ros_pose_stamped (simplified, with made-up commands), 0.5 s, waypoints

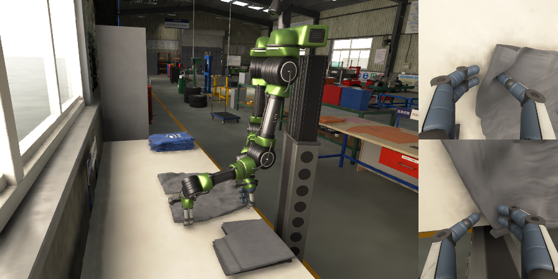R 163 123 19, 5 -10 -99, 35 -93 11, 31, tips 0 -24 145, 12 24 147, -12 24 147. L 464 292 19, 4 -11 -99, 32 -94 12, 31, tips 0 25 146, 12 -24 146, -12 -23 146. Base. Camera 366 1430 746, 0 -96 -28, -100 -1 3
right_pose: {position: {x: 0.1628, y: 0.1227, z: 0.0191}, orientation: {x: 0.982, y: 0.181, z: 0.013, w: 0.055}}
right_gripper: {position: 0.0307}
right_thumb: {thumb_x: 0.0000, thumb_y: -0.0239, thumb_z: 0.1450}
right_index: {index_x: 0.0115, index_y: 0.0240, index_z: 0.1467}
right_middle: {middle_x: -0.0115, middle_y: 0.0237, middle_z: 0.1468}
left_pose: {position: {x: 0.4636, y: 0.2918, z: 0.0186}, orientation: {x: 0.985, y: 0.164, z: 0.008, w: 0.058}}
left_gripper: {position: 0.0312}
left_thumb: {thumb_x: 0.0000, thumb_y: 0.0250, thumb_z: 0.1456}
left_index: {index_x: 0.0115, index_y: -0.0236, index_z: 0.1460}
left_middle: {middle_x: -0.0115, middle_y: -0.0231, middle_z: 0.1460}
base: {forward: 0.0000, left: 0.0000, turn_left: 0.000}

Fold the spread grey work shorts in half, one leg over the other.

right_pose: {position: {x: 0.1651, y: 0.1177, z: 0.0157}, orientation: {x: 0.982, y: 0.181, z: 0.013, w: 0.060}}
right_gripper: {position: 0.0000}
right_thumb: {thumb_x: 0.0000, thumb_y: -0.0016, thumb_z: 0.1369}
right_index: {index_x: 0.0115, index_y: 0.0045, index_z: 0.1409}
right_middle: {middle_x: -0.0115, middle_y: 0.0039, middle_z: 0.1410}
left_pose: {position: {x: 0.4651, y: 0.2882, z: 0.0159}, orientation: {x: 0.985, y: 0.164, z: 0.008, w: 0.061}}
left_gripper: {position: 0.0000}
left_thumb: {thumb_x: 0.0000, thumb_y: -0.0036, thumb_z: 0.1336}
left_index: {index_x: 0.0115, index_y: -0.0020, index_z: 0.1388}
left_middle: {middle_x: -0.0115, middle_y: -0.0013, middle_z: 0.1389}
base: {forward: 0.0002, left: 0.0000, turn_left: 0.000}
